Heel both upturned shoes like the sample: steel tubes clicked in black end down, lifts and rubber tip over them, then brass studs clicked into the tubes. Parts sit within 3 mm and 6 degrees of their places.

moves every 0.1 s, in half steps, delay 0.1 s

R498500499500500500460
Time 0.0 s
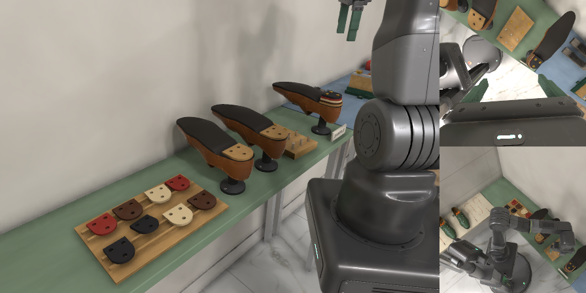C531 R587541471500600500511500599110e574453384

R494506498500496500460
R490516497500492500460
R482534494500482500500
R475550493500470500460
R466566495500464500460
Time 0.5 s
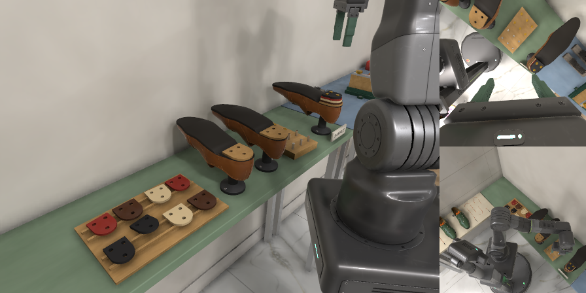C531 R584546470500600500501500600072e574453385

R459582494500464500460
R458592493502464501477
R457596490502464501500
R459598491500464500500
R460598492500464500500
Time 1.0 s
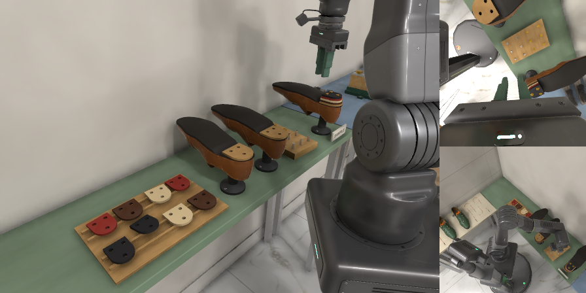C531 R574570469500600500467500594020e570456393

R462596494502464501500
R465590493502464501500
R472578494502464501500
R481564495500466500500
R487548497500474500500
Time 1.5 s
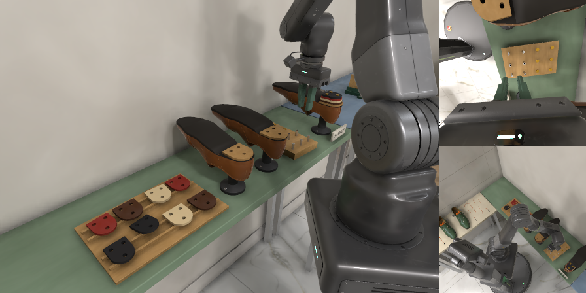C531 R565595468500600500437500577020e563463409

R494534498502484501500
R500520497
R500506497501498498500
hold
R500498497500500500500
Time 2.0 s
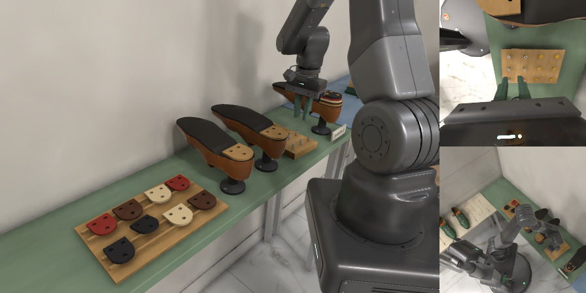C531 R563601468500600500429500570020e561467415

hold
hold
R501504498
R502514497
R504528495
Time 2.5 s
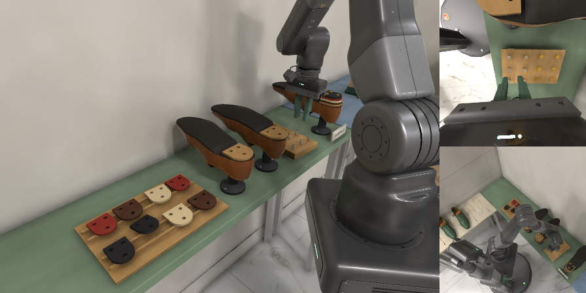C531 R564602467500600500429500570020e561467415

R508538493
R509548492
R509556492
R506556492
R504548495
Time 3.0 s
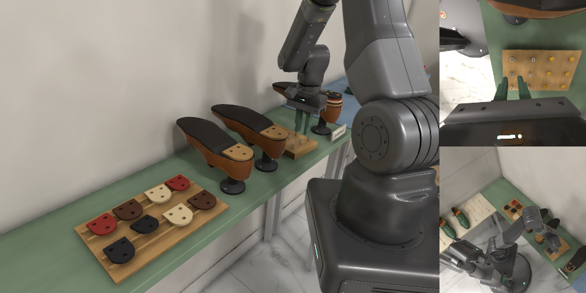C531 R566615466500600500429500570020e559473423

R500536497
R500524497
R500514497
hold
hold
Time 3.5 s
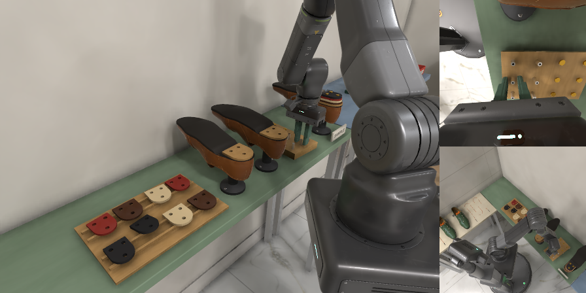C531 R566623466500600500429500570020e558479430

hold
hold
hold
R500498497
hold
hold
R501498498500500500480
hold
R498498499
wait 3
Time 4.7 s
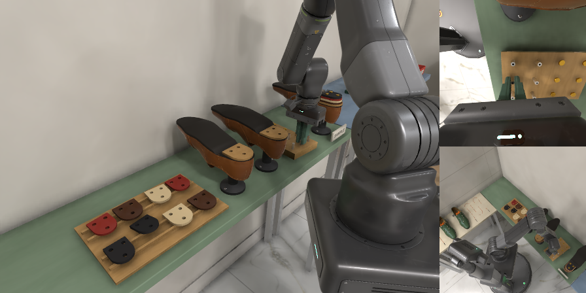C531 R566622465500600500429500570007e558479430

hold
R501492498
R501478498
R495460494
R484446485
R468434476
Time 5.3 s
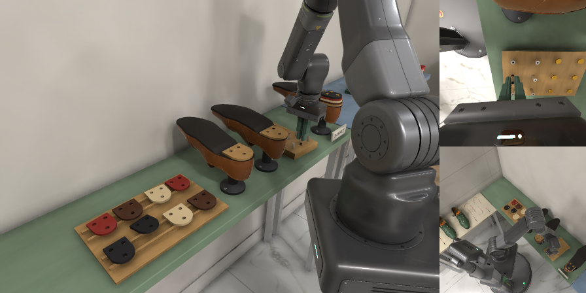C531 R566618465500600500429500570007e558475426

R454426465
R444424458
R438424453
R436430451
R436438451
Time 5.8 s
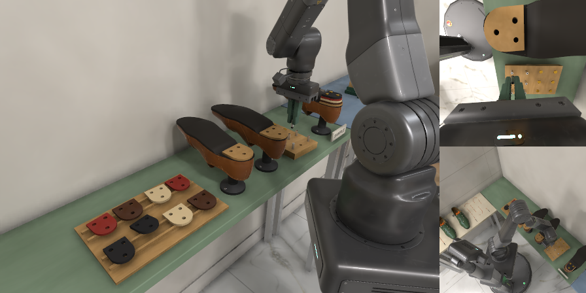C531 R553598456500600500429500570007e556462405

R443456456
R451476462
R465498473
R485514486
R498516496
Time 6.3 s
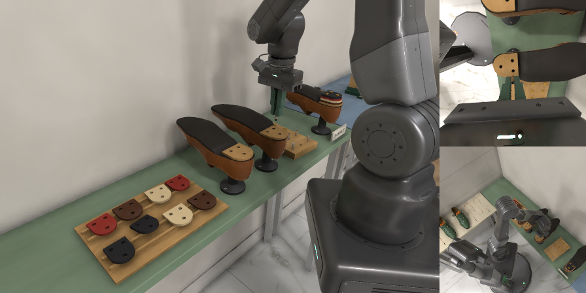C531 R539589445500600500429500570007e555457391

R500508500
hold
hold
R500500497
R498510499
R497520498
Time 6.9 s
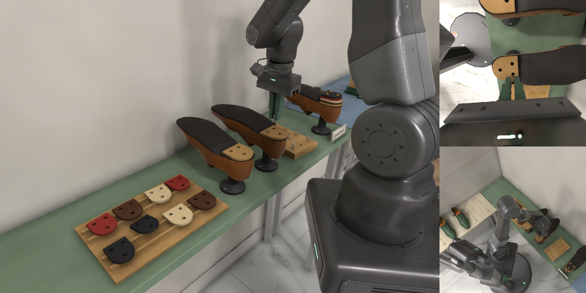C531 R539591445500600500429500570007e553458392

R497520498
R500514497
R501514498
R501516498
R500514497
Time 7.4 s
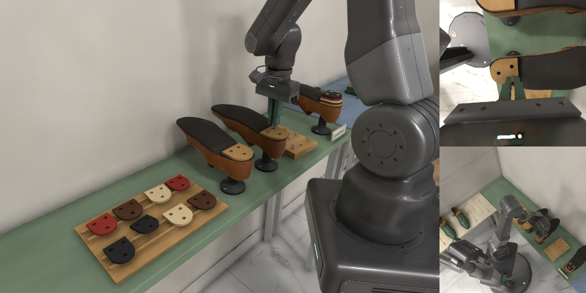C531 R538596445500600500429500570007e551460396

R500516497
hold
R500512497
R500504497
R500496497
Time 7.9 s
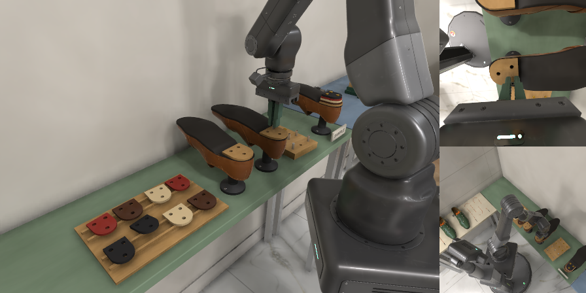C531 R538597445500600500429500570007e550460397

hold
hold
R500496497500500500513
hold
hold
hold
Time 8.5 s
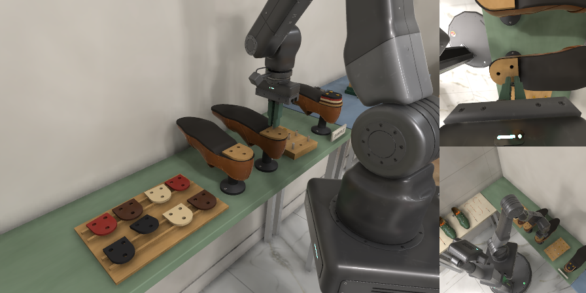C531 R538597445500600500429500570011e550460396

R501496498
R501486498
R500476500
R507466510
R515466527
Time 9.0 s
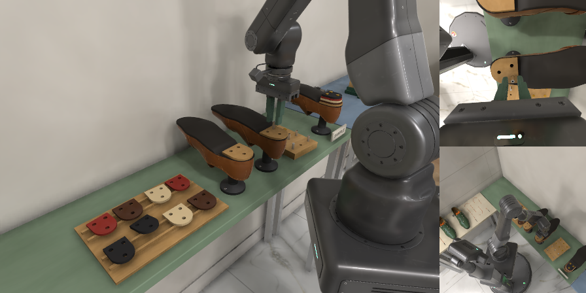C531 R538594445500600500429500570020e552459394

R527486551
R536516568
R539544575
R535562567
R527572551
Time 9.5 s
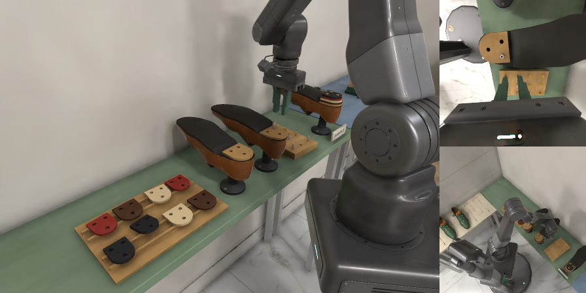C531 R546594459500600500429500570020e554462404

R519574535
R511566518
R507554508
R503540502502502501500
R500526500
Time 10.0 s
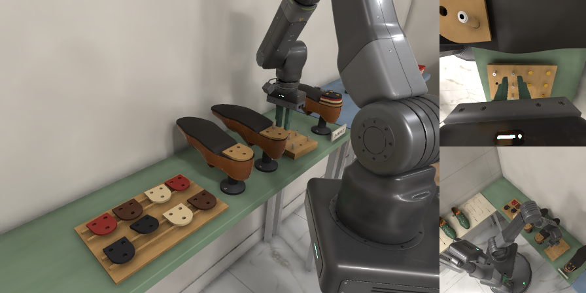C531 R550613468500600499429500570020e551474422

R500512497
hold
hold
hold
R500514500
R500530500
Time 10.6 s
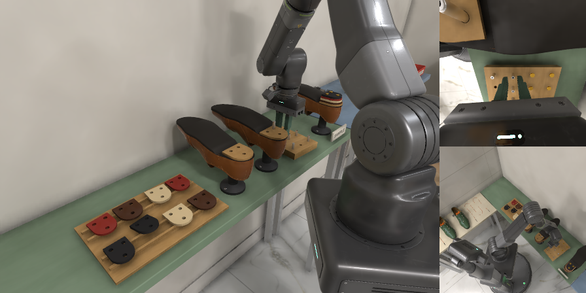C531 R550616469500600500429500571020e550476424

R498530499
R498520499
R500510497
hold
hold
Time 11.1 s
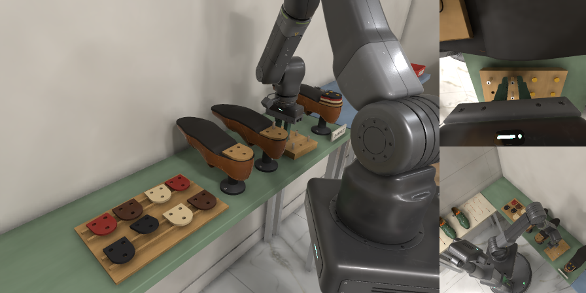C531 R550623469500600500429500571020e548480429

R501498498501500498480
hold
R501500498500500500500
hold
R501498498
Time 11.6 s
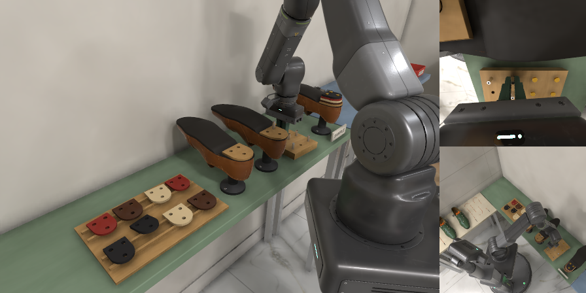C531 R550623469500600500429500571007e548480429

R500488497
R500474497
R498458496
R496444492
R490428480
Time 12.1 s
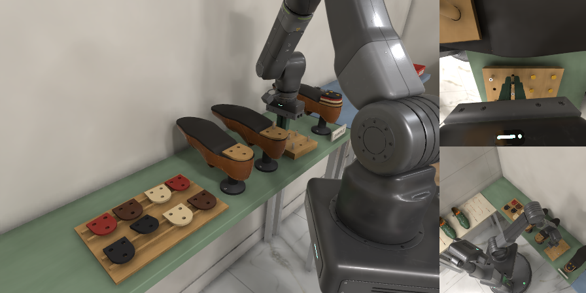C531 R550617469500600500429500571007e549477425

R483418469
R476418456
R468422446
R463428436
R461436432
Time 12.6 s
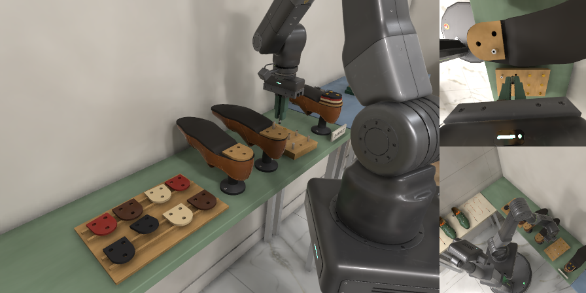C531 R545597459500600500429500571007e553463405

R459454431
R461472432
R468496446
R478518463
R489526482
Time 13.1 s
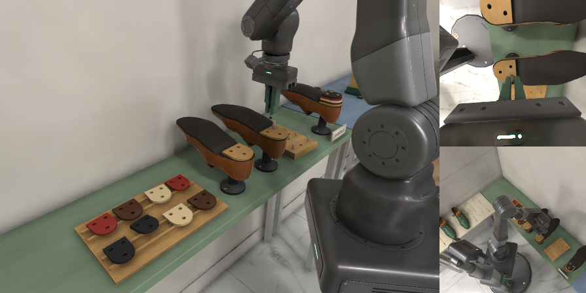C531 R535586442500600500429500571007e555456387

R498524493
R500514497
hold
hold
hold
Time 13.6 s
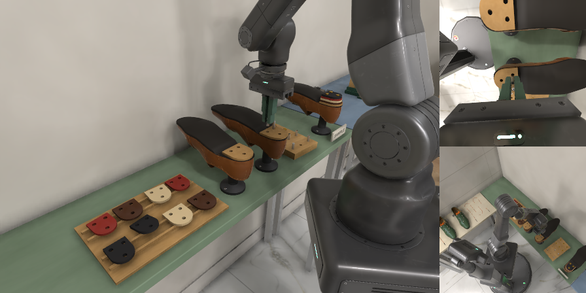C531 R533591440500600500429500571007e552457389

R501510498
R503520500
R501520498
R500514500
R501512498
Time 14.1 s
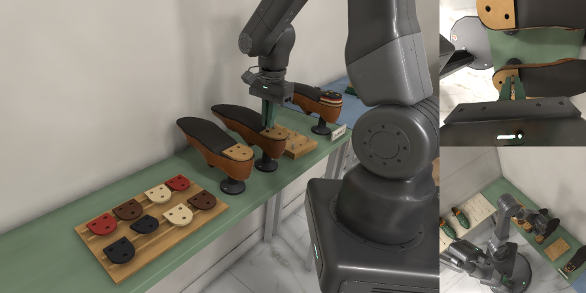C531 R533595440500600500429500571007e550459392

R501514498
R500514497
R500514497
hold
hold
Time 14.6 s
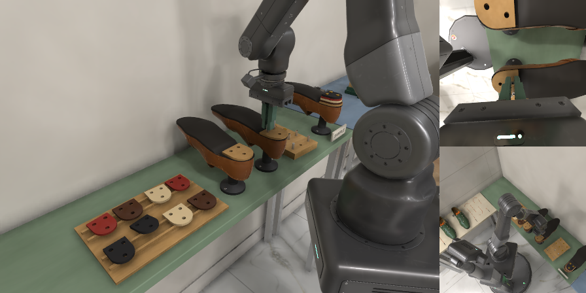C531 R533597440500600500429500571007e548459393

R500506497
R501498498
R501496498
hold
hold
R501498498
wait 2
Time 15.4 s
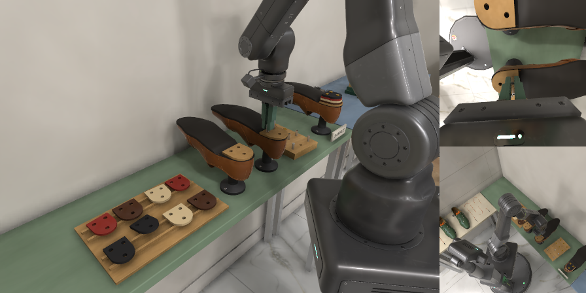C531 R533597440500600500429500571007e549459393

hold
hold
hold
hold
hold
R501498498500500500513
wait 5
R500496497
R500486497
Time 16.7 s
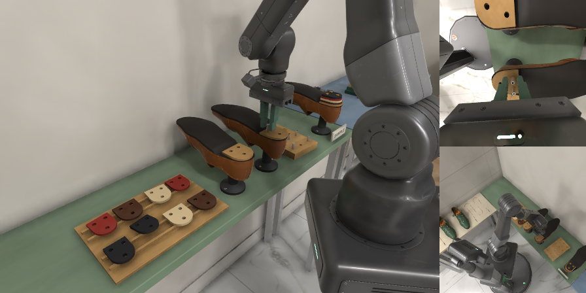C531 R533596440500600500429500571020e549459393

R502472501
R512464514
R524466531
R540482553
R551502572
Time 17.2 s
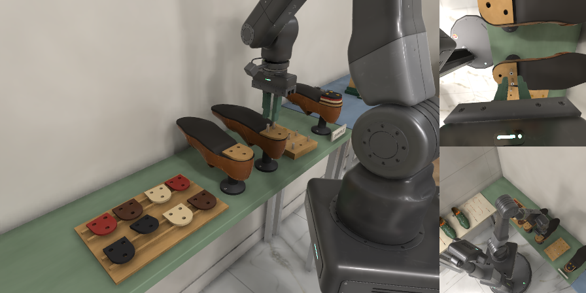C531 R536590443500600500429500571020e553457390

R556520578
R556532578
R555544577
R551554569
R540564556
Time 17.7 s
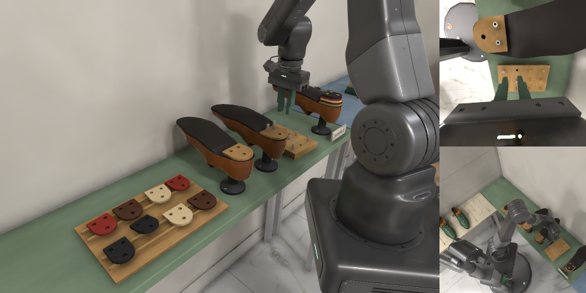C531 R550596464500600499429500571020e556464408

R531566541
R521562526
R510554513
R502540504
R501526498
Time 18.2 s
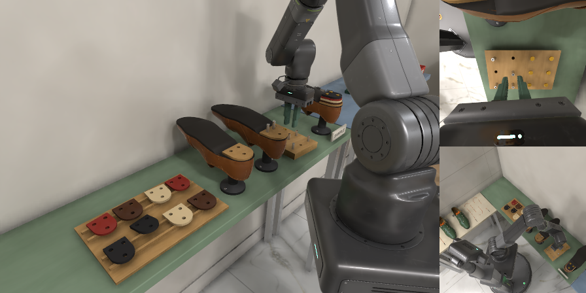C531 R558613475500600499429500571020e555476426

R500512497
hold
hold
R501500498
R501514498
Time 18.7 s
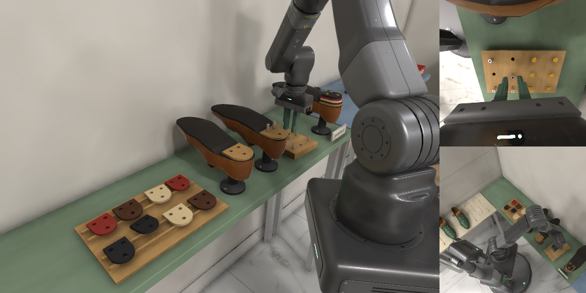C531 R558616475500600500429500571020e555478428

R498528499
R498530499
R500522497
R501510498
hold
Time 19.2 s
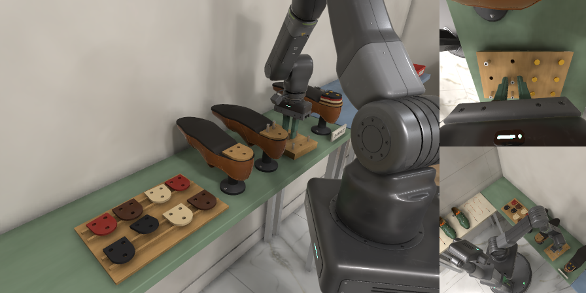C531 R558623475500600500429500571020e554482432

hold
hold
R500498497500500500480
hold
hold
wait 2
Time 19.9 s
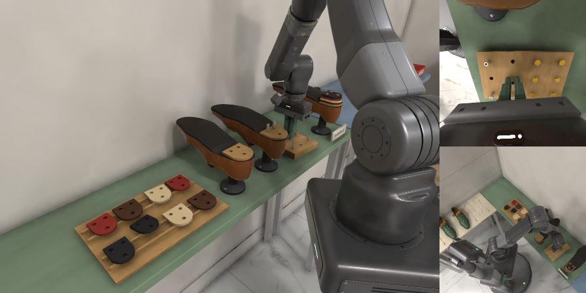C531 R558623475500600500429500571007e553482432

hold
R500492500
R501482498
R498468493
R493454482
R487442467
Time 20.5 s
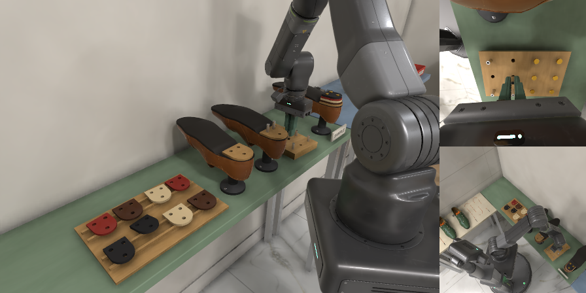C531 R558619475500600500429500571007e554479430

R479436451
R473434439
R471434430
R469436426
R467440422
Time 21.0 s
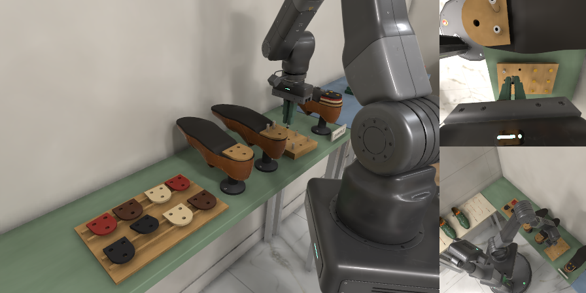C531 R552602461500600500429500571007e554466411

R468446423
R470454427
R473468434
R477486445
R484502462
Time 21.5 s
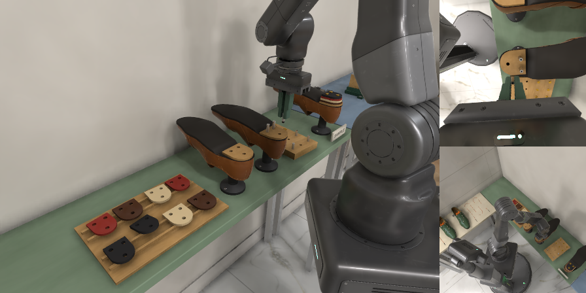C531 R544589442500600500429500571007e557456388

R493516482
R499516494
R500508500
hold
hold
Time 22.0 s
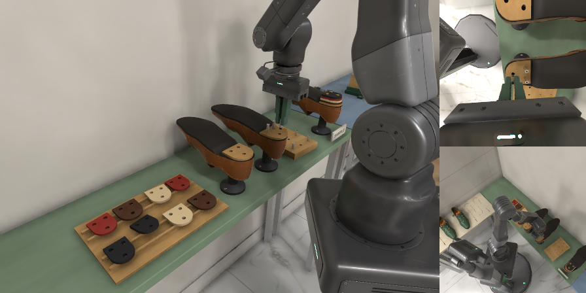C531 R542591437500600500429500571007e556456387

R498510499
R498522499
R498522499
R500514497
R500512497
